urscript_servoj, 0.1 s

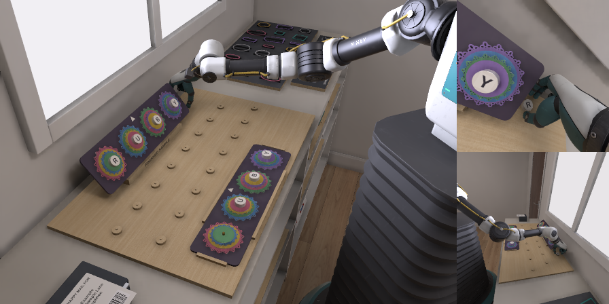R joints 20 49 55 27 -50 31, 432 -716 37, 2 -2 -100, 64 -76 3, 38, tips 15 20 124, 24 73 126, 6 73 125, -10 40 66, -22 39 60. Torso joints 382. Base. Camera 762 460 756, -32 -73 -61, -92 38 2
servoj([0.3553, 0.8623, 0.9521, 0.4691, -0.8795, 0.5463])
rq_move(154)
set_thumb([0.015, 0.020, 0.124])
set_index([0.024, 0.073, 0.126])
set_middle([0.006, 0.073, 0.125])
set_ring([-0.010, 0.040, 0.066])
set_little([-0.022, 0.039, 0.060])
set_torso([0.382])
set_base([0.000, 0.000, 0.0000])

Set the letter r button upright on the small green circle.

servoj([0.3730, 0.8428, 0.9096, 0.4549, -0.8505, 0.5301])
rq_move(153)
set_index([0.024, 0.074, 0.125])
set_little([-0.022, 0.039, 0.059])
